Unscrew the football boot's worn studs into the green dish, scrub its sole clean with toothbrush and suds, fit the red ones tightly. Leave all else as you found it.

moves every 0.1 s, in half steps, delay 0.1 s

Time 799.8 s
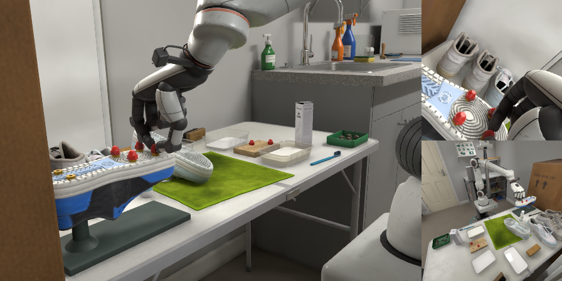C514 R474551444492599510440488579002t525550654i526582657m509564589r485561580l469559573e599460419

R501500498501584498500
R501500498501586498500
R501500498501584498500
R501502498501574498500
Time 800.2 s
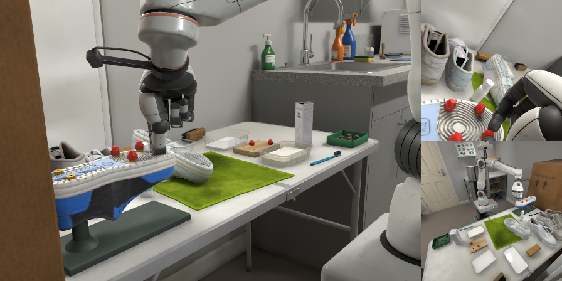C514 R474551444499599513499487599002t525549655i526581657m509564589r485561580l469559573e576463416

R501502498501546498500
R502502501499518497500
R502502501
hold
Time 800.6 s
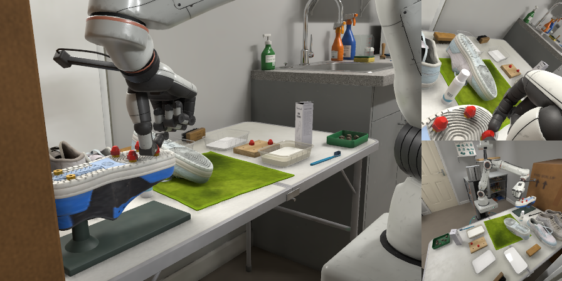C514 R474551444503599513527487595002t525549654i526581657m509564589r485561580l469559573e568466415

Rt501507497i501493496
R502500501t500503499i500497499
R502498501500496500500t500499500i500501500
R503494502500470500500
R503488502500440500500t500498500i500502500
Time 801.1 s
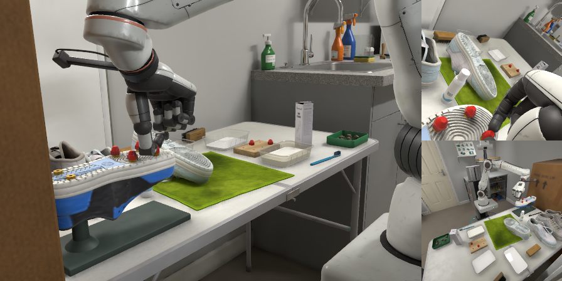C514 R474551444503599512526487596002t525549654i526581657m509564589r485561580l469559573e568466415

R503488502499422502500t500497500i500503500
R503492502499416502500t500496500i499506500m500500502r500499501l500499501
R503496502499414502500t500498500m500499508r500499502l501497504
R502496504501416503500m500499508r500497509l501496505
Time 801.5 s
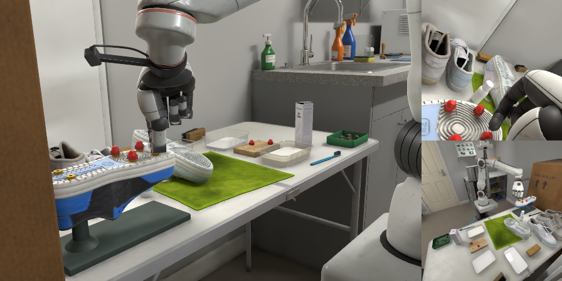C514 R474550444498599512473488596008t525545654i526585657m509564590r485560580l469559573e587461418

R502496504500422504500t500501500m499500509r500498506l501498507
R503498502498428503500m499499508
R502498501499436502500m500498505r500500503
R501496503499446502500m500500503l501500503
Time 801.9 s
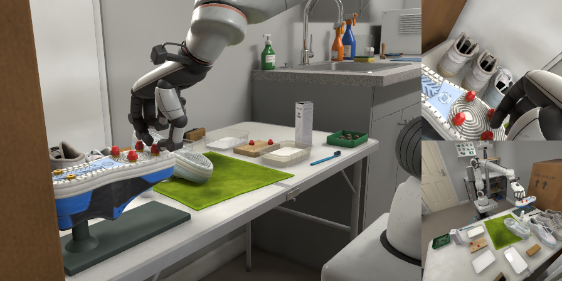C514 R474550444492599508421488560008t525545654i525588657m509562603r486558587l469555581e608461419

R501494503498456503500m500500502r500500503
R501496503498464503500r500500503l501500503
R500496504498470503500m500500501r500500503
R500498504499472502500
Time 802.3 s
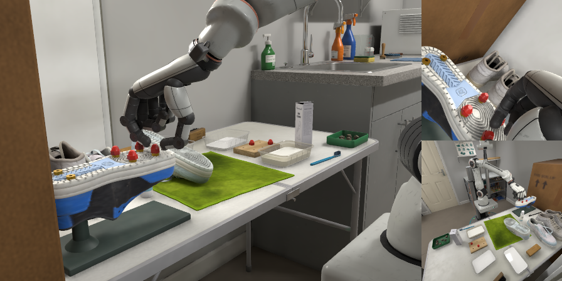C514 R473550444490599505407488535008t525545654i525588657m509561605r486558591l470555584e610461417

R501498503499472502500
R502498501497472501500
R501498503497472501500
R499498502499470502500
